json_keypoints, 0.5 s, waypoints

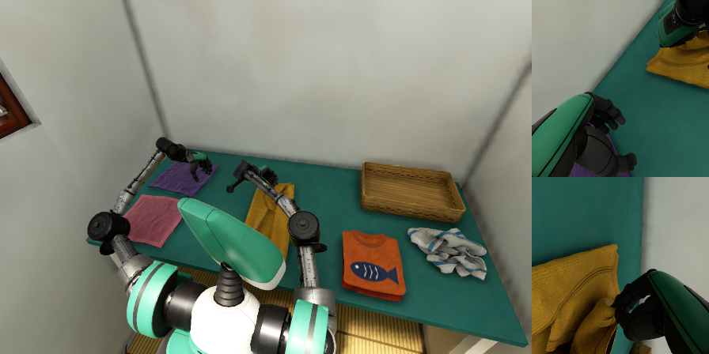R 708 56 884, 18 -65 -74, 88 44 -16, 0, tips 14 50 119, 22 57 126, 5 57 125, -13 50 122, -28 52 110. L 621 332 963, 1 -1 -100, -94 34 -1, 44, tips 15 -17 125, 21 -76 125, 4 -76 125, -13 -76 121, -28 -79 109. Base. Camera -135 -209 1651, 74 25 -62, 30 -95 -4
{"right": {"points": [685.9, 133.9, 973.4, 698.8, 52.1, 886.1, 716.5, 60.8, 882.8], "thumb": [14.0, 49.7, 119.3], "index": [21.7, 56.9, 125.7], "middle": [4.7, 57.0, 125.1], "ring": [-12.7, 50.0, 122.0], "little": [-27.6, 51.8, 109.5]}, "left": {"points": [620.2, 332.4, 1083.3, 591.2, 342.7, 963.0, 651.3, 320.6, 963.7], "thumb": [14.5, -17.2, 124.6], "index": [20.9, -76.4, 125.4], "middle": [4.1, -76.2, 125.4], "ring": [-12.8, -76.5, 121.4], "little": [-27.9, -79.1, 109.4]}, "base": [0.0, 0.0, 0.000]}

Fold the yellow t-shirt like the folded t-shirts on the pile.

{"right": {"points": [678.1, 165.5, 927.8, 698.4, 78.3, 847.2, 714.9, 88.6, 842.7], "thumb": [20.5, 75.0, 103.2], "index": [19.0, 33.3, 114.5], "middle": [5.1, 44.9, 119.1], "ring": [-12.7, 50.0, 122.1]}, "left": {"points": [620.0, 332.3, 1083.2, 590.8, 342.7, 962.9, 651.2, 320.5, 963.6], "thumb": [14.6, -17.0, 124.7], "middle": [4.1, -76.3, 125.4], "ring": [-12.8, -76.5, 121.3], "little": [-27.8, -79.3, 109.4]}}
